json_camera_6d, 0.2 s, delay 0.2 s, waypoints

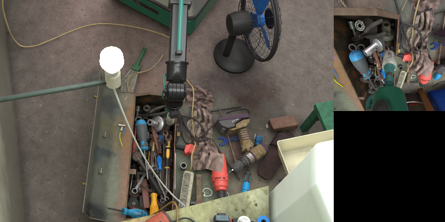R 17 17 1750, -7 45 89, 98 -14 15, 0. Camera 1757, 7 -45 -89
{"arm": {"position": [0.017, 0.017, 1.750], "rotation": [-0.192, -0.883, 0.429, 0.979, -0.140, 0.151], "gripper": 0.000}}

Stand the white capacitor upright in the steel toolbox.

{"arm": {"position": [0.018, 0.025, 1.760], "rotation": [-0.193, -0.882, 0.430, 0.979, -0.142, 0.148], "gripper": 0.000}}
